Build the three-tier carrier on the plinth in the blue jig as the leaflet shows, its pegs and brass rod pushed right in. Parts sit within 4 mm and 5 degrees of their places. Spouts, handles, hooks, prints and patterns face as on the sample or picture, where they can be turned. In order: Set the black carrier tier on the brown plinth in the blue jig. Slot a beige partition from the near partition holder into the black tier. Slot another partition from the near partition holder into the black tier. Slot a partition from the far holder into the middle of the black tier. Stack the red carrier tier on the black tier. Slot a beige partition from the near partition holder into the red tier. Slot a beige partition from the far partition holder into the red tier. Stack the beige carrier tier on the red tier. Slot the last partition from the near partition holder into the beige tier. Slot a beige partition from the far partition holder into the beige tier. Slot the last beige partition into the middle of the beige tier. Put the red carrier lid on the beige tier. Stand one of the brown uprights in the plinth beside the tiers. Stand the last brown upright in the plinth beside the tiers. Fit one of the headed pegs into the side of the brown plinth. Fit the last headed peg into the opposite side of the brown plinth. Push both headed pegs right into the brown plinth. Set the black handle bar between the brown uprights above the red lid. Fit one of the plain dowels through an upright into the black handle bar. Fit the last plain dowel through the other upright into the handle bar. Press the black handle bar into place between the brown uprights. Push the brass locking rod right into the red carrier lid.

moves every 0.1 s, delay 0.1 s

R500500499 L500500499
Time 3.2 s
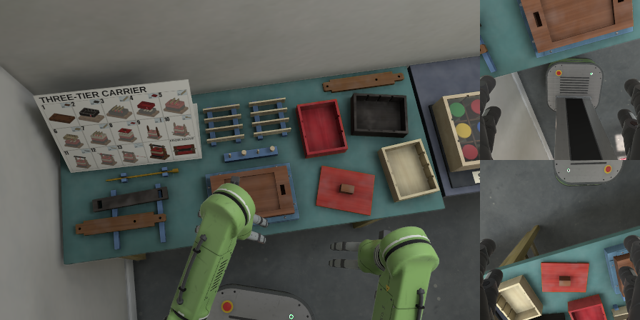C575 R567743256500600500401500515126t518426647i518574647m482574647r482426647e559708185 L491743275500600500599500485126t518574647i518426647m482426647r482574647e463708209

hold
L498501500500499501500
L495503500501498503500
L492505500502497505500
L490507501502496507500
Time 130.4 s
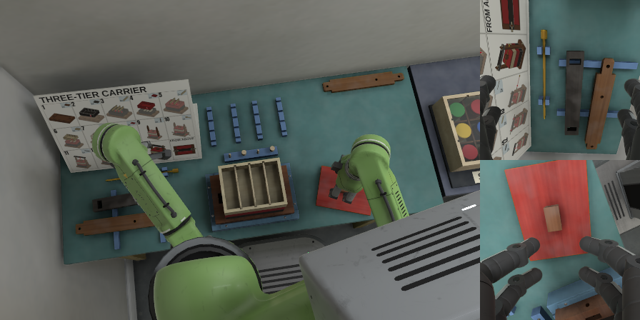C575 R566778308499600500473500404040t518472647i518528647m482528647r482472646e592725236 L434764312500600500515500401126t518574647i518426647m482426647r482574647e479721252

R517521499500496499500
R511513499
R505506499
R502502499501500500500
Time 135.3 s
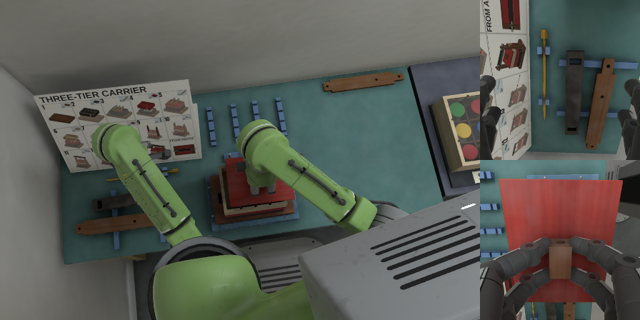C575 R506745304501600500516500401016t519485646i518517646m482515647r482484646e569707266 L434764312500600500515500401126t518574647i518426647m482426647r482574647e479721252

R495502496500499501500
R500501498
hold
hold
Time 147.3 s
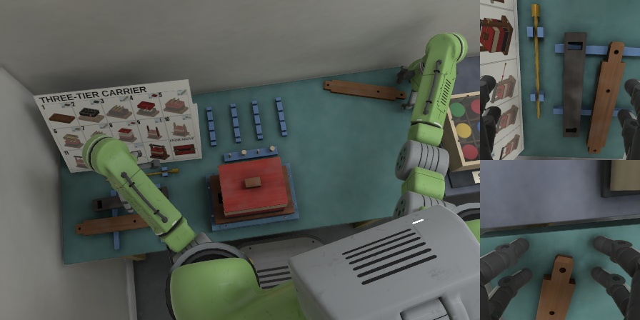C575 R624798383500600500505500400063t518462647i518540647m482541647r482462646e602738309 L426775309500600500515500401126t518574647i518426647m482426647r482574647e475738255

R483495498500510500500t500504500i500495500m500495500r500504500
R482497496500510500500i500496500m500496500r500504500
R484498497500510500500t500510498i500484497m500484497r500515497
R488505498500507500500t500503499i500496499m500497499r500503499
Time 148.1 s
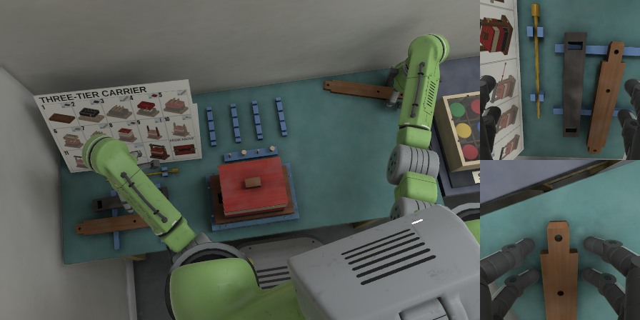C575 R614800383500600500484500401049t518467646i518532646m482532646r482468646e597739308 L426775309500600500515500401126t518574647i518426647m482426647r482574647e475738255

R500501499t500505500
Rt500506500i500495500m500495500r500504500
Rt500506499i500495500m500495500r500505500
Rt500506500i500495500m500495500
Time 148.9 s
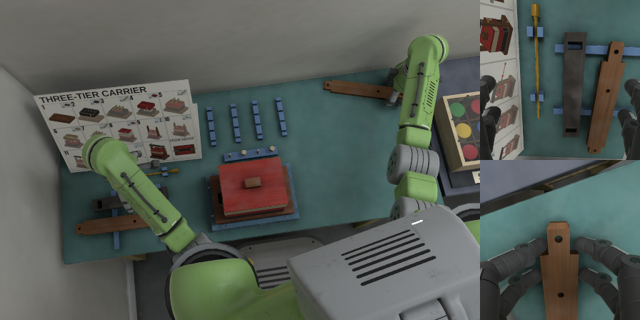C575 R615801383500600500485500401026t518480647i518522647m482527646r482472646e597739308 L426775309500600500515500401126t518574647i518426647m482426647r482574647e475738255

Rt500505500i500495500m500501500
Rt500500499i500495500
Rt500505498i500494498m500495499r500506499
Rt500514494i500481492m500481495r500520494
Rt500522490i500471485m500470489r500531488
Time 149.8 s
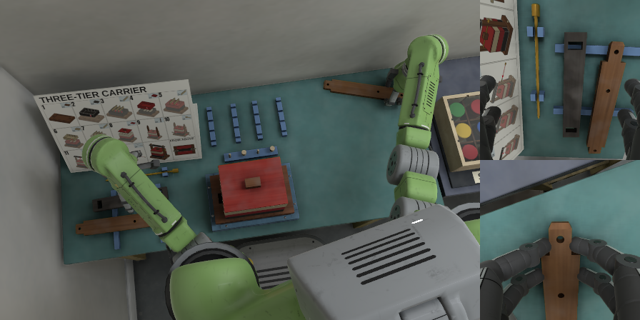C575 R614800383500600500485500401016t518485646i518517646m482526646r482475646e597739308 L426775309500600500515500401126t518574647i518426647m482426647r482574647e475738255

R500476499
R500473499
R500475499
R500480499
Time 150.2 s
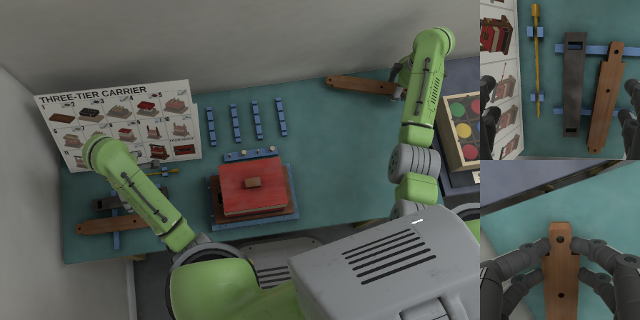C575 R614791383500600500485500401016t518485646i518517646m482526646r482475646e597737308 L426775309500600500515500401126t518574647i518426647m482426647r482574647e475738255

R500487499
R500494499
hold
hold
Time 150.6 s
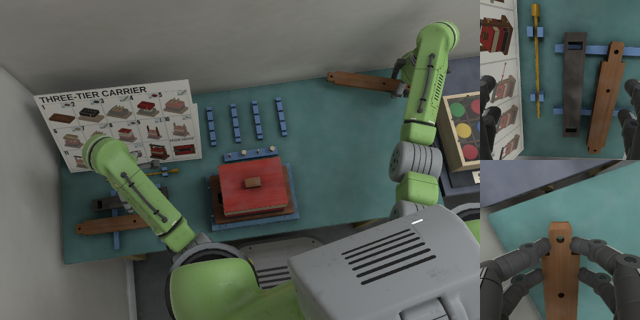C575 R614786383500600500485500401016t518485646i518517646m482526646r482475646e597735308 L426775309500600500515500401126t518574647i518426647m482426647r482574647e475738255

B497502500
B488506500
B475512500
B462518499
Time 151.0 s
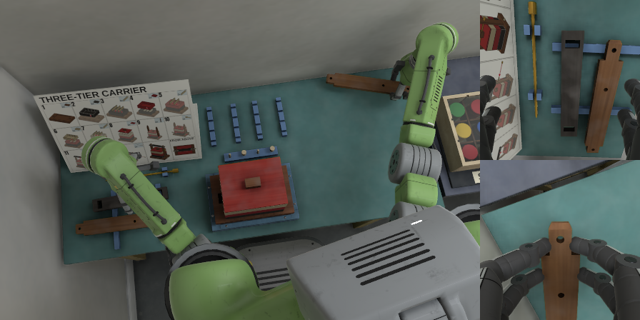C575 R614787381500600499485499401016t518485646i518517646m482526646r482475646e596735306 L425775307499600499515499401126t518574647i518426647m482426647r482574647e474738253

B453523499
B447526499
B445527500
B448525499
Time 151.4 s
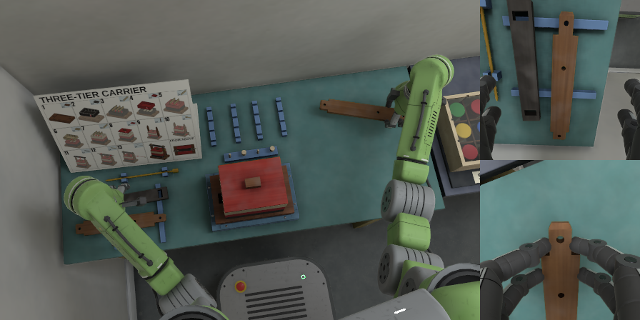C575 R607786357500600500484500401016t518485646i518517646m482526646r482475646e590736286 L418774283500600500515500401126t518574647i518426647m482426647r482574647e468738233

B455522499
B464518499
R502502503500500501500 B476512500
B489505500
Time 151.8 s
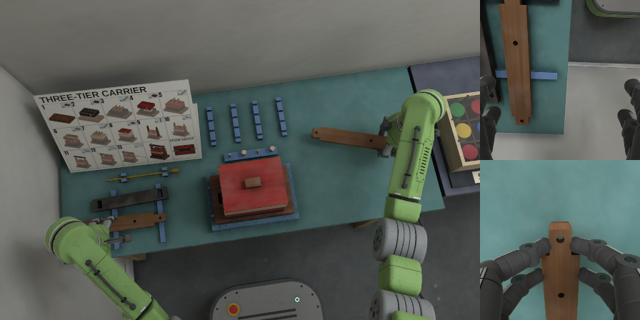C575 R600786337500600500484500401016t518485646i518517646m482526646r482475646e583735265 L412775264500600500515500401126t518574647i518426647m482426647r482574647e461738212

hold
hold
hold
hold
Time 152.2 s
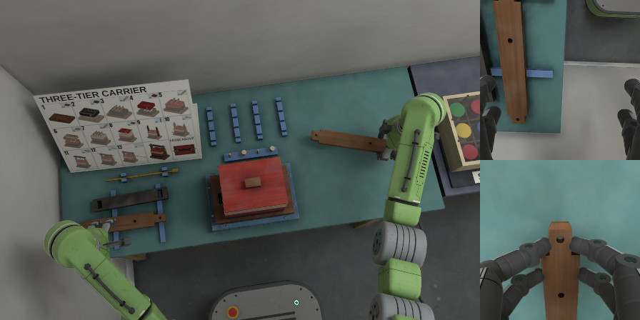C575 R601787337500600500484500401016t518485646i518517646m482526646r482475646e583735262 L412775264500600500515500401126t518574647i518426647m482426647r482574647e460738209

hold
hold
hold
R500500500
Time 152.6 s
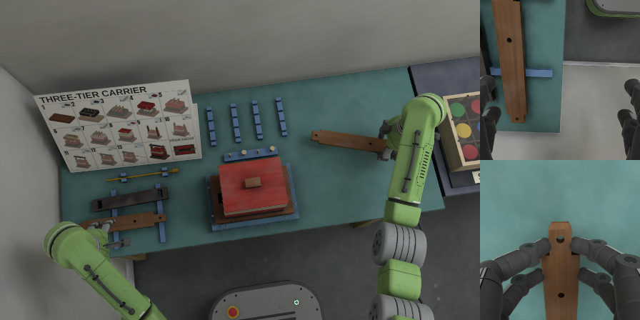C575 R600786336500600500484500401016t518485646i518517646m482526646r482475646e583735262 L411774263500600500515500401126t518574647i518426647m482426647r482574647e460738209

hold
hold
R500493498
R500487498
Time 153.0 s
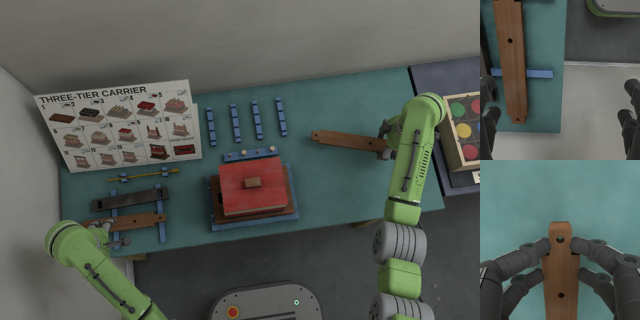C575 R601786337500600500484500401016t518485646i518517646m482526646r482475646e583735262 L412775263500600500515500401126t518574647i518426647m482426647r482574647e460738209

R499483498499505500500
R497483497498511499500
R495487497497517498500
R495493496496521498500
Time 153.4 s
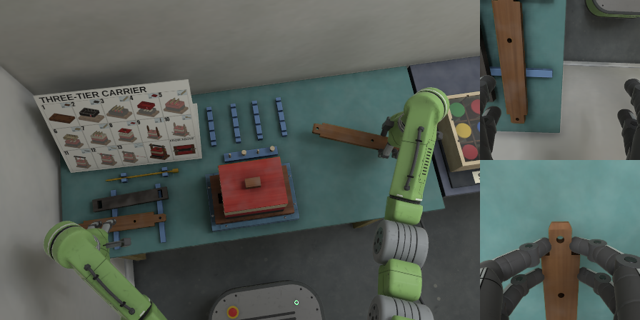C575 R600780336501600498473499404016t518485646i518517646m482526646r482475646e582732263 L411775263500600500515500401126t518574647i518426647m482426647r482574647e460738209

R495495496496523498500
R495495496496524498500
R494495495496524498500
R494495495496524498500
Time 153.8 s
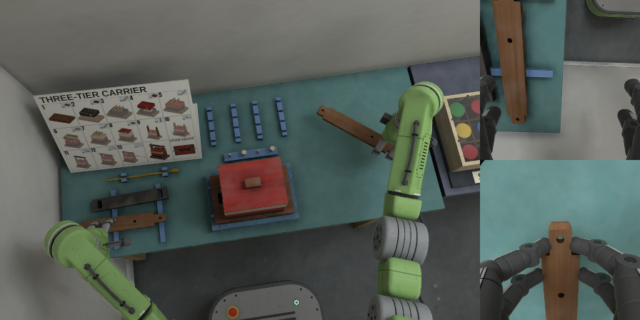C575 R598778334503600492442495419016t518485646i518517646m482526646r482475646e581728264 L411775263500600500515500401126t518574647i518426647m482426647r482574647e460738209

R494496495495524498500
R495497497495525498500
R496497497496525498500
R496497497496524497500
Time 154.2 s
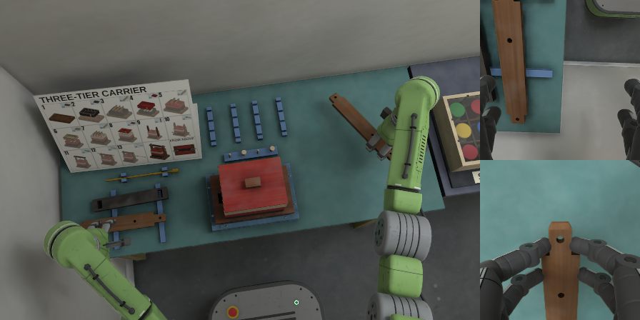C575 R595777333501599484417492445016t518485646i518517646m482526646r482475646e580722267 L411775263500600500515500401126t518574647i518426647m482426647r482574647e460738209

R496497497496524497500t500521490m500467485r500531487
R496497498496524498500
R496496497496524498500
R495495497496524498500
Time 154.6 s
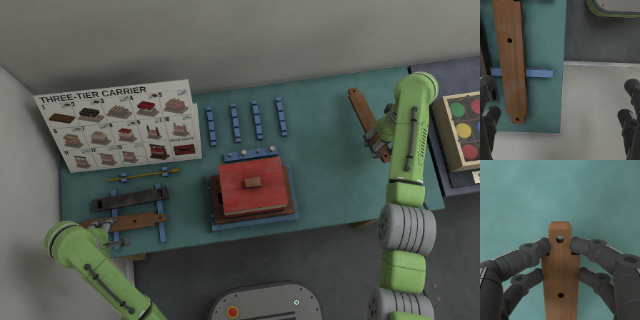C575 R593776332498597478402494479016t518485646i518517646m482525646r482475646e581717269 L411775263500600500515500401126t518574647i518426647m482426647r482574647e460738209

R492494497495523501500e503486508
R488491496494523505500e506488509
R486488496493523507500e506488508
R484487496493522507500e506488507 Le499501501
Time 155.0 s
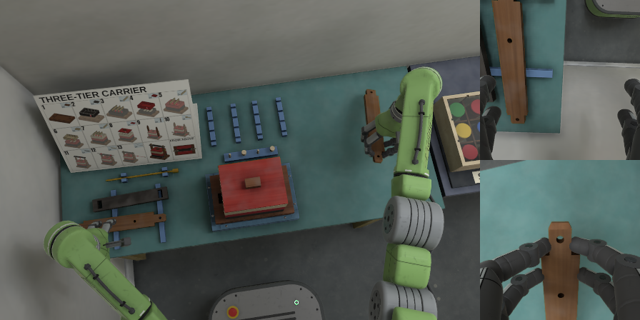C575 R589773331487595472402490514016t518485646i518517646m482525646r482475646e582711272 L411775263500600500515500401126t518574647i518426647m482426647r482574647e460738209

R483485497493522507500e505488505 Le499502501
R481484497493522507500
R481484497493523507500e504492501
R483485498493523506500e504498498
